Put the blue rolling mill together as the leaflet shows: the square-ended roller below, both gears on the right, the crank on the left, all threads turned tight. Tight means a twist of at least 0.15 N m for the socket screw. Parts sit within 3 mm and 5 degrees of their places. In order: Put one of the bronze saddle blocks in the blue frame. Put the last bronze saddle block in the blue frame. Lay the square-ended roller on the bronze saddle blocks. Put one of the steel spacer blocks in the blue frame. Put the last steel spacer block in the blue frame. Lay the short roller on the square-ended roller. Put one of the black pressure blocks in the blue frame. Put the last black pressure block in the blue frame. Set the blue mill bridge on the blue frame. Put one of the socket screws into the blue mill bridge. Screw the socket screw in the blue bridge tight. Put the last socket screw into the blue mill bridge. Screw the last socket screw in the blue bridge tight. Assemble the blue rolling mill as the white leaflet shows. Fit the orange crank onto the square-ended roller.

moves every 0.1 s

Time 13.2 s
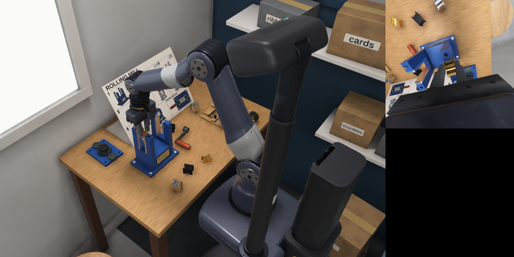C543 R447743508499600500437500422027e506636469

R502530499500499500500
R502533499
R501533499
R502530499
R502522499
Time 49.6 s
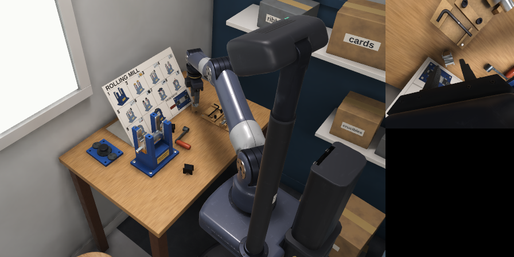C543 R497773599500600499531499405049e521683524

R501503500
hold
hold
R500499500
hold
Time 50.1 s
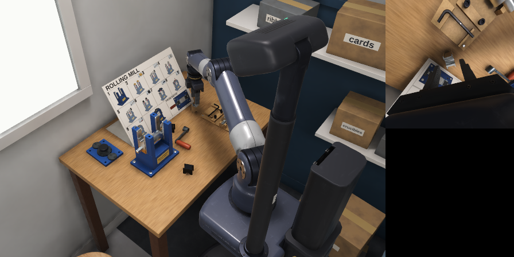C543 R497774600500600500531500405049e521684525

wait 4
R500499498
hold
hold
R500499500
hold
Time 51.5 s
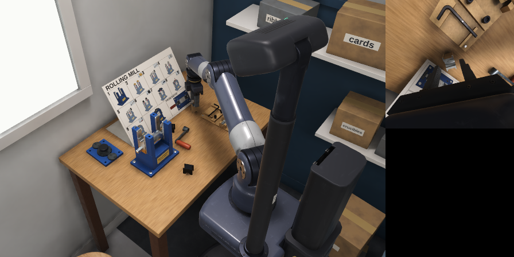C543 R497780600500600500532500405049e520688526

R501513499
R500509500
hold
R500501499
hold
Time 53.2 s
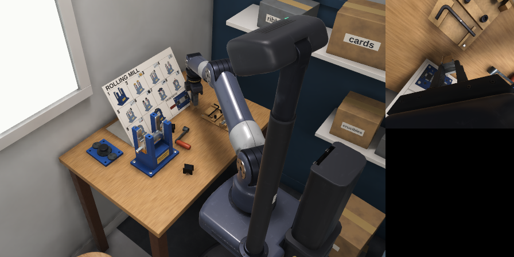C543 R496776598500600500529500404027e520683524

R486459470500512500500
R483464464500515500500
R481467462500516500500
R482467462499516500500
R482466462499516500500
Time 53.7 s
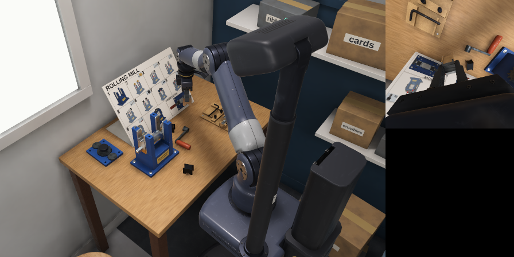C543 R487756580500600500503500400027e517660510

R482466462500516500500
R481466461500516500500
R482467462499516501500
R482467462499516501500
R482467462500516500500
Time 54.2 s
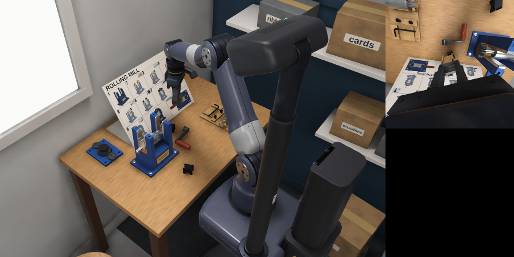C543 R476739559499600500472500404027e516644493

R481467462500516500500
R481469460499516500500
R481477459499516500500
R480486458500516500500
R483499465500513500500
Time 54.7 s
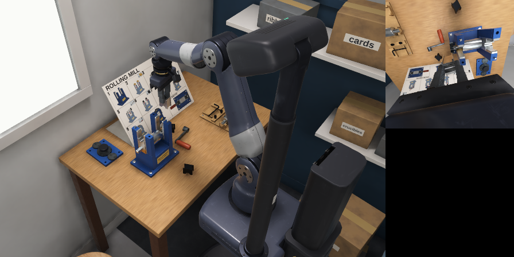C543 R465726537500600500445500417027e516635477

R488511474500509500500
R494515486499505501500
R498511495500502501500
R501506499500501500500
R501501499
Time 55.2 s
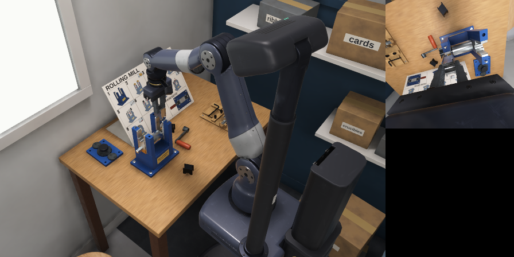C543 R462732530500600500437500422027e514635475

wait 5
R501499500
hold
R502499500
hold
hold
R501504501500499501500
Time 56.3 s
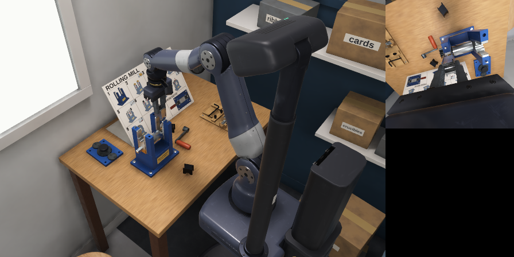C543 R462732530500600500437500422027e514635476

R501510501
R501514501
R501515500
R502522500
R501529500
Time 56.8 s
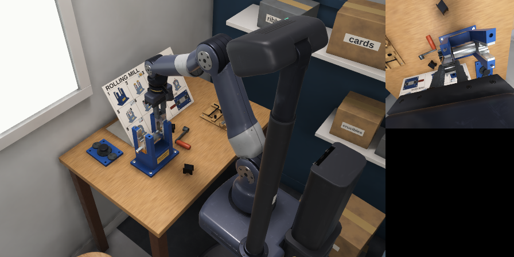C543 R462741530499600500438499422027e512637479

R501530500
R502527499
R502519499
R502512499
R502505499
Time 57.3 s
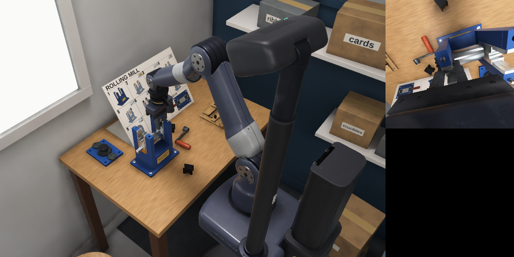C543 R462754530499600500438499422027e508642483

hold
hold
R502499499499500500510
R502499499499500500507
hold
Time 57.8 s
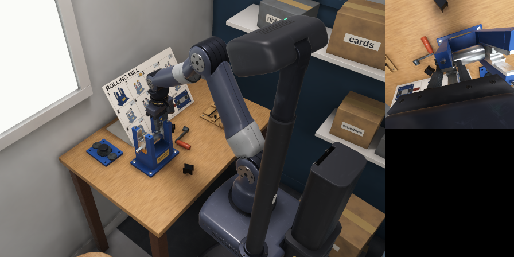C543 R462754530499600499437499422034e508642483

hold
R501497500
R501488500
R501476500
R502462501500501500500
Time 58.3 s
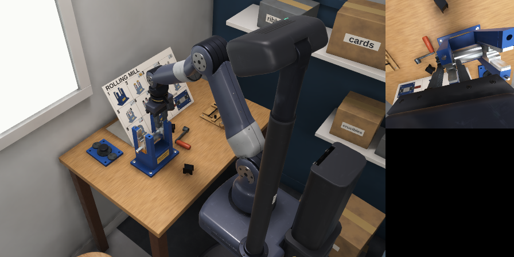C543 R462749530499600499438499422034e509640482

R506454503500503500531
R518460511500509499500
R529474518499515498500
R534485522499518498500
R535493522499519498500
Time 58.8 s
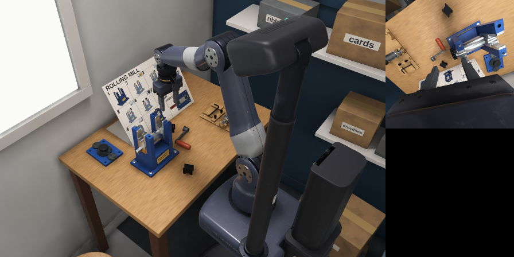C543 R473732537501600499423500436062e519635479

R534499521499519498500
R534504521500519498500
R532509520500519498500
R532514520500519498500
R533518521500519498500
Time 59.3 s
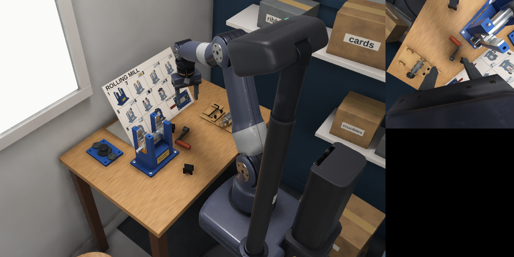C543 R491735549503600497405502468065e524636485

R532520520500519498500
R532521520500519498500
R532521519500518498500
R532521520500518497500
R532521519501519497500
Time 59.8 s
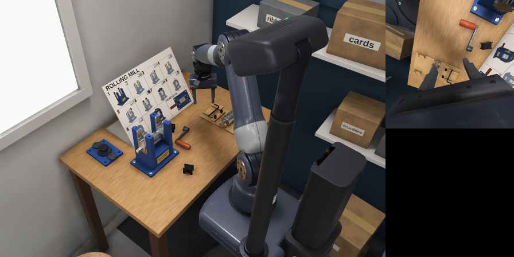C543 R508747560506600494400506503065e528643496

R531521519501519497500
R532521519501519497500
R532522520501519498500
R531521519501518498500
R531521519501518497500
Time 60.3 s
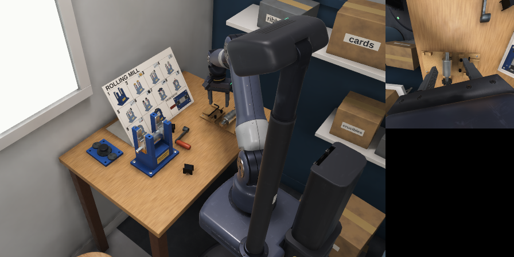C543 R525759571508599493408510538065e534652508

R530520519501518497500
R527520517501516497500
R522518513501513498500
R514515508501508499500
R507511504501504499500
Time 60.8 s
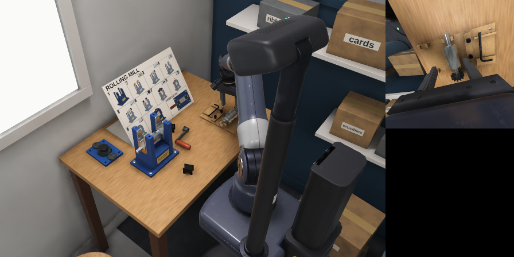C543 R538769580510599491422513561065e539661517

R503506501
hold
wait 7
R500499499
hold
hold
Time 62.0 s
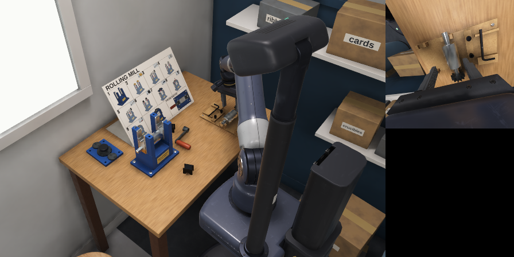C543 R539771580510599492423513562065e539662517

R500507499
R500516499
R500521499
R500522499
R500520499
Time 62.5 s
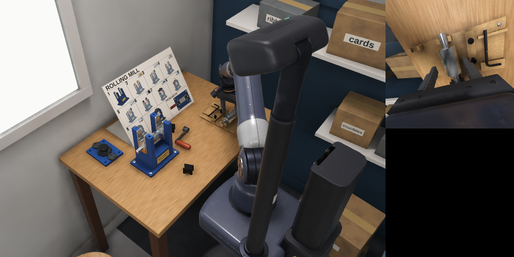C543 R539781580510599492423513562065e539667520

R500517499
R500512499
R500508499
R500504499
hold
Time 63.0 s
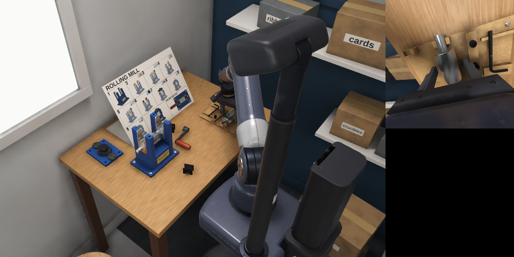C543 R539786580510599492423513562065e539671523

hold
R500499499500500500466
hold
hold
hold
hold
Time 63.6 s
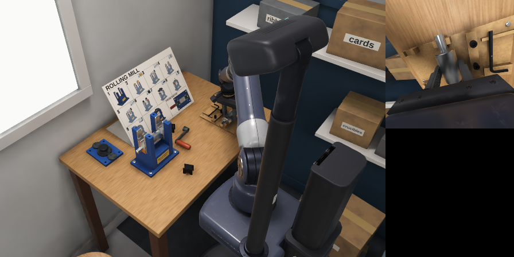C543 R539786580510599492423513562043e539671523

R500499500
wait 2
R500488500
R498477499
R491463494501500501500
R480455485502500501500
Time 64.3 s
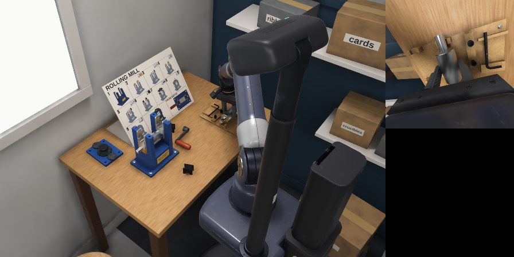C543 R537779579509599491423513562043e538666519

R470457479502500502500
R464464475502500502500
R463469473502500502500
R463469473502500503500
R463469473502500503500
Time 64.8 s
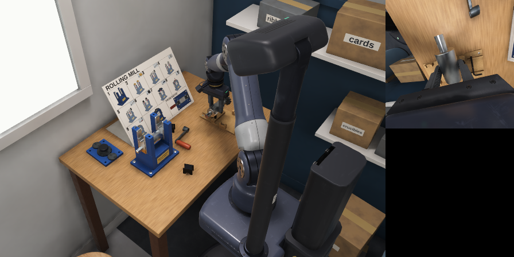C543 R518761566505600495422507563043e531649505

R463468473502500503500
R463469473502500503500
R463469473503500502500
R463469474503499502500
R463469474502499503500
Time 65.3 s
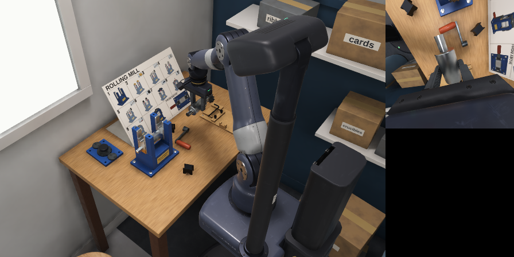C543 R498746552500600500422500563043e526638489

R463469474502500503500
R463469474502500503500
R463469474502500503500
R463470474502500503500
R462474473503500503500
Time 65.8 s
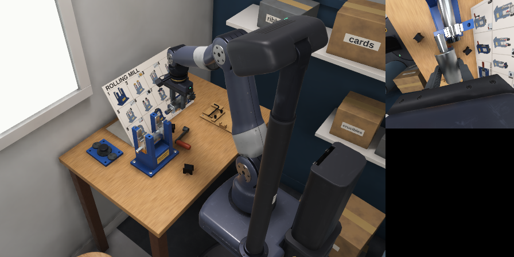C543 R477731537495600503422494562043e523632475

R461481471503500503500
R460494471502500503500
R463506473502500503500
R471515479502500503500
R481519486
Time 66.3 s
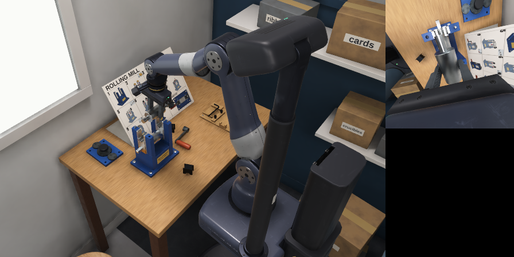C543 R457732523490599507423488562043e517631469

R491517493501500501500
R497510497
R501502499
R502498500
hold
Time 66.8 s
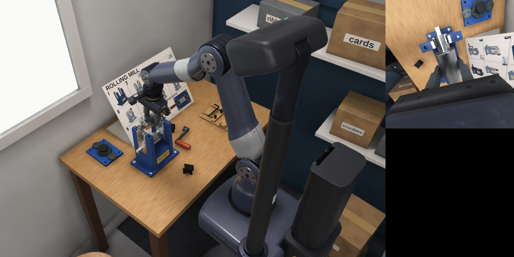C543 R454738521489599508423486562043e514633470

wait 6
R502495500
hold
hold
hold
R501502499501500500500
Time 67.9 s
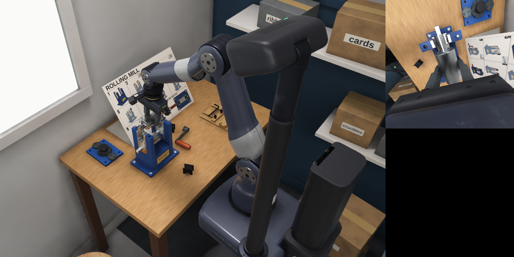C543 R454738521489599508423487562043e514633471

R501508498
R501510498
R501508499
R501509500501500500500
R502512499
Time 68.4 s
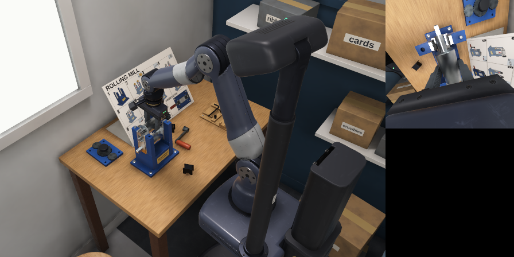C543 R454745521489599509423486562043e511635473

R502512499
R502510499
R501507499
R501505500
R501501500
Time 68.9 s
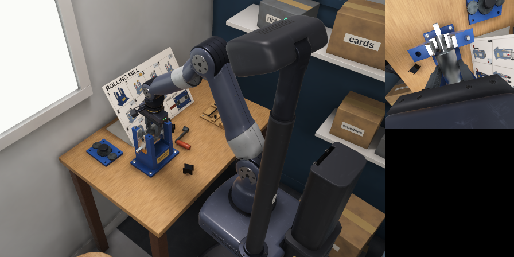C543 R454753521489599509423486562043e508638475

hold
hold
R501500499500500500512
hold
hold
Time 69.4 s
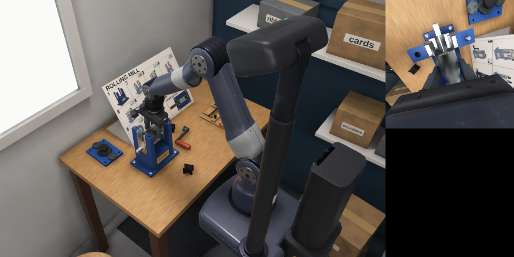C543 R454753521489599509423486562055e508638475

R502500500
R502494500
R501483500
R502469499500499500500
R504456498500497500500
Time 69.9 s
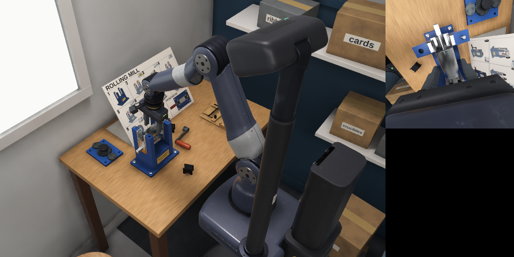C543 R454746521489599509422486561055e511635473

R509460496500493499494
R515476492501487498500
R519492490501483497500
R521497489501481497500
R522498489501481497500
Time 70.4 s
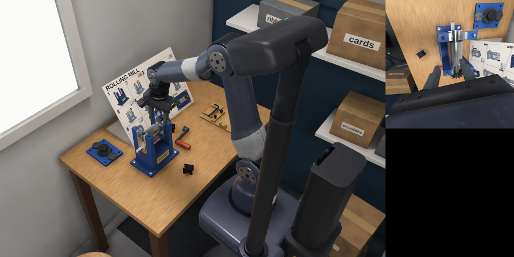C543 R462734516490599508409488540049e520629465

R521499489500482498500
R521500489500481498500
R521500489501481497500
R520501489501482497500
R518503490500482498500
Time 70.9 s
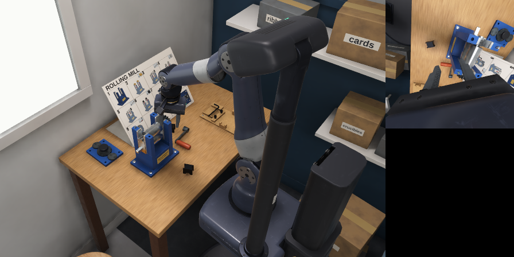C543 R473734510493600506400492505049e527626460

R516506492500482498500
R514509493500481498500
R512511493500481498500
R511513494500482498500
R511516495500481498500
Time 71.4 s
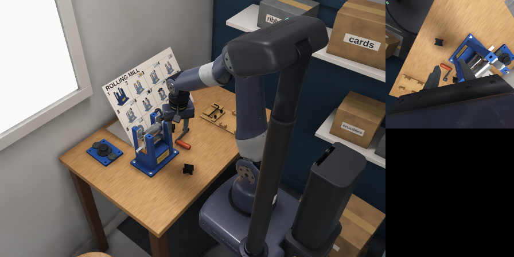C543 R480740506494600504405496470049e529626459

R509518496500481498500
R508519496500481498500
R507519496500482499500
R506521497500482499500
R506521497500482498500
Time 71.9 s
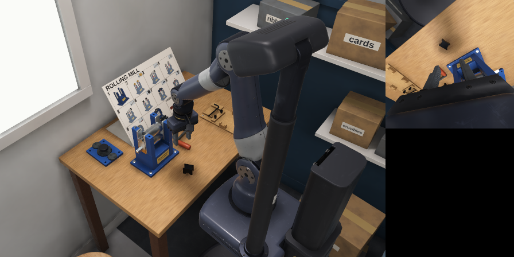C543 R484751504496600503421498439049e525628464

R506521497500481498500
R505521497500481499500
R506522497500481499500
R506521497500482499500
R505521497500482499500
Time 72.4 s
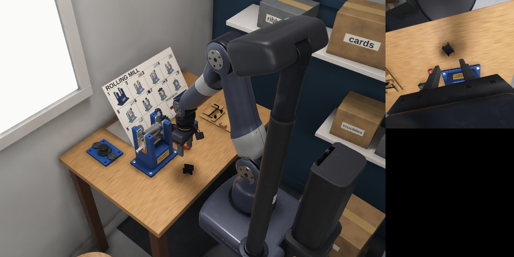C543 R487763503498600501448500415049e518632471

R505522497499481499500
R505522497499483499500
R505520498500486499500
R504517498500489500500
R503514498499493500500
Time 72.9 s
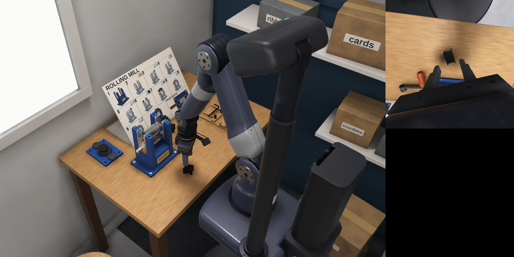C543 R489774502500600500475500403049e512638479

R502509499500497500500
hold
R500500500500500500500
hold
R501499500
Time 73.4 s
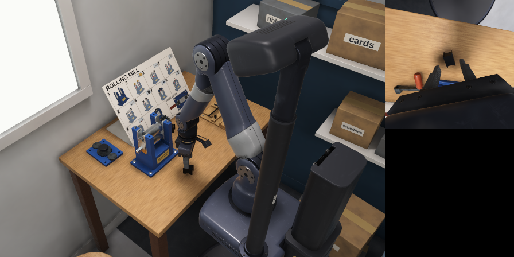C543 R489777501500600500478500403049e510639480

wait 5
R500500500
hold
R500500500
hold
hold
R500506500
R500513500
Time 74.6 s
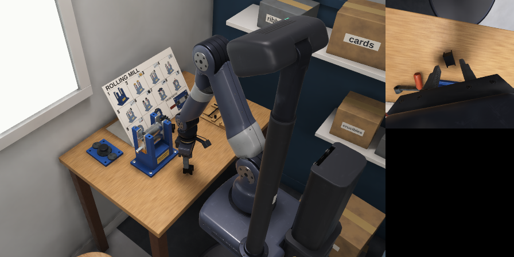C543 R489778501500600500477500403049e509640481

R501517500
R501516501
R501512501
R500508500
R500504499
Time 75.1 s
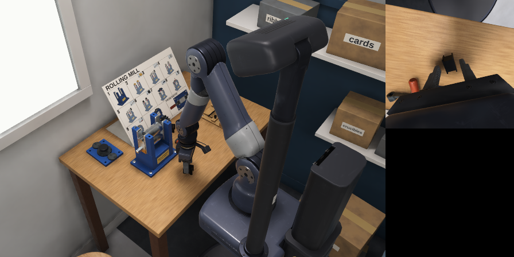C543 R489785502500600500477500403049e505645486

hold
hold
R501499500500500500466
hold
hold
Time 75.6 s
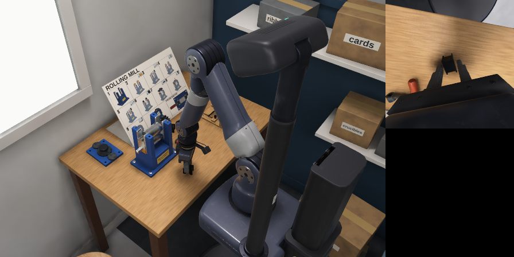C543 R489786502500600500477500403032e504646486

hold
hold
hold
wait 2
R501488500
R500475500
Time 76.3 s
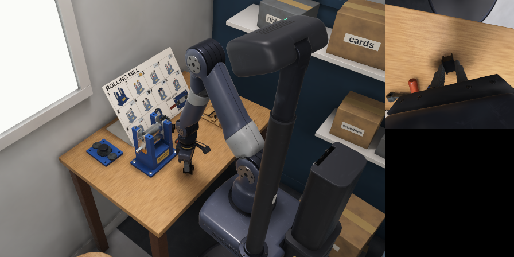C543 R489784502500600500477500403026e506644485

R496460501500502500500
R491450502500505500500
R486446503500507500500
R484447503500508500500
R482447504500509500500
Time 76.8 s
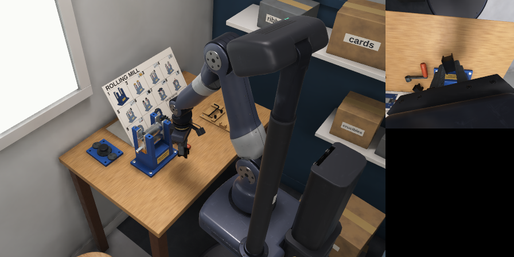C543 R484758503500600500468500405026e519631469

R482447504500509500500
R482448504500509500500
R480449504500509501500
R471455506500510501500
R462465508500510500500
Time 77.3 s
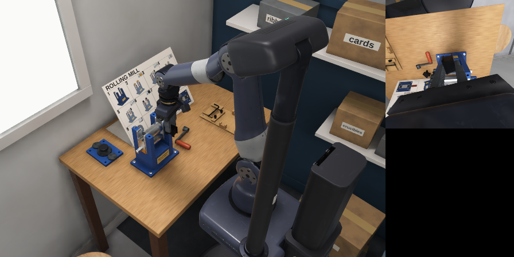C543 R472731505499600500452500412026e526626459

R454482509500510500500
R451496510500509501500
R455507509500508501500
R465513506501506501500
R480514504501503501500
